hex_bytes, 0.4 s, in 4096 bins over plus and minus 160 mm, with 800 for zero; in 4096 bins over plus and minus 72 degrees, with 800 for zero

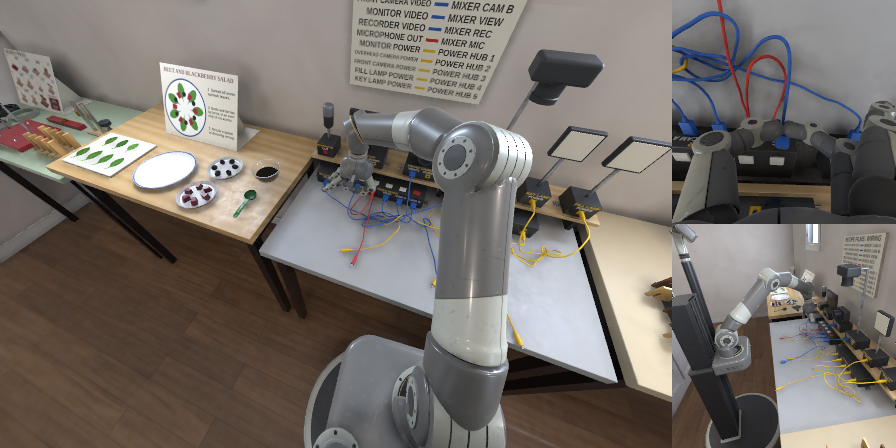R 74 633 655, 2 99 10, -94 -2 33, 0, tips 0 -13 158, 30 115 165, 0 9 160, -30 115 165. Base. Head 16 52. Camera 701, 0 79 62, 100 0 0

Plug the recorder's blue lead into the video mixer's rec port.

8187F39FA7FF7FB83DFFF800800800800800800800800800800800800800800800800800
